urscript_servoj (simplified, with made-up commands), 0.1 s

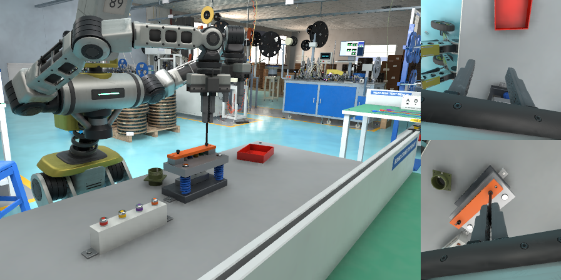R joints 124 -11 -112 54 -47 89 89, 459 88 993, 0 0 -100, 52 85 0, 5. L joints 141 63 -116 105 -63 104 -49, 375 310 1022, 0 0 -100, 100 0 0, 50. Torso joints 285. Base. Camera 1033 -564 1143, -63 74 -24, 75 66 2
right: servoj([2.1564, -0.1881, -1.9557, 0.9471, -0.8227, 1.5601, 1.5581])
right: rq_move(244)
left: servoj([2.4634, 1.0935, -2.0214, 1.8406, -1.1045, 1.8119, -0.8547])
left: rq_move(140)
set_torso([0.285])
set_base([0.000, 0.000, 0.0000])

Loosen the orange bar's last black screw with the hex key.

right: servoj([2.1128, -0.1768, -1.8760, 0.9455, -0.9103, 1.5887, 1.0572])
right: rq_move(255)
set_base([0.000, 0.000, -0.0001])
